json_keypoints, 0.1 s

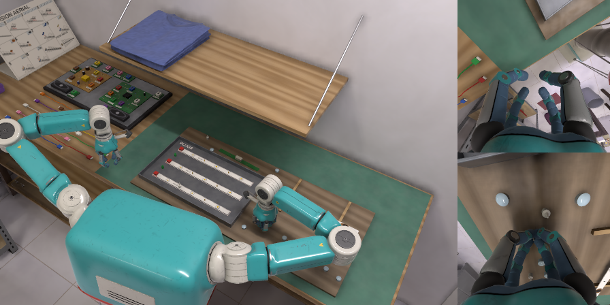R 332 -288 853, 0 0 -100, 42 -91 0, 1, tips 0 -6 123, 6 0 123, 0 8 123, -8 0 123. L 335 334 945, -1 0 -100, 0 -100 0, 29, tips 0 21 123, 21 0 123, 0 -21 123, -21 0 123. Base. Camera -541 -446 2116, 66 23 -71, 35 -94 3
{"right": {"points": [331.9, -287.8, 973.3, 327.7, -278.1, 853.3, 336.5, -297.1, 853.3], "thumb": [0.0, -5.9, 123.1], "index": [6.0, 0.0, 123.4], "middle": [0.0, 8.4, 123.1], "ring": [-8.3, 0.0, 122.9]}, "left": {"points": [336.0, 334.0, 1065.2, 335.2, 309.6, 945.2, 335.3, 358.4, 945.2], "thumb": [0.0, 21.4, 123.3], "index": [20.8, 0.0, 122.9], "middle": [0.0, -20.8, 122.9], "ring": [-20.8, 0.0, 122.9]}, "base": [0.0, 0.0, 0.000]}

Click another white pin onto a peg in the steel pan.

{"right": {"points": [332.7, -287.4, 982.6, 328.8, -278.0, 862.7, 337.1, -296.2, 862.6], "thumb": [0.0, -2.2, 120.9], "index": [0.3, 0.0, 120.7], "middle": [0.0, 2.9, 119.8], "ring": [-3.4, 0.0, 119.8]}, "left": {"points": [335.9, 334.0, 1065.3, 335.2, 309.8, 945.3, 335.2, 358.3, 945.3], "thumb": [0.0, 20.7, 123.2], "index": [20.8, 0.0, 123.4], "middle": [0.0, -20.8, 123.4], "ring": [-20.8, 0.0, 123.4]}, "base": [-0.2, 0.0, 0.000]}
